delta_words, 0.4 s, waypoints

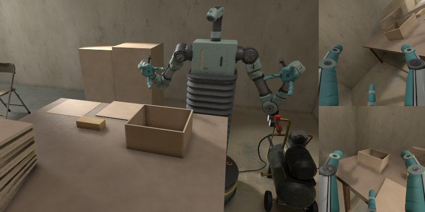R -52 365 1341, 24 0 -97, -90 37 -22, 142, tips 0 -82 147, 71 41 147, -71 41 147. L 637 338 1117, -69 7 -72, -71 12 69, 142, tips 0 82 147, 71 -41 147, -71 -41 147. Camera 570, 0 39 92, 100 1 0

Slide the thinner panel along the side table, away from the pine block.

R left 81 up 84 near 28 tipnear 16 ccw 1 tipright 25 L right 0
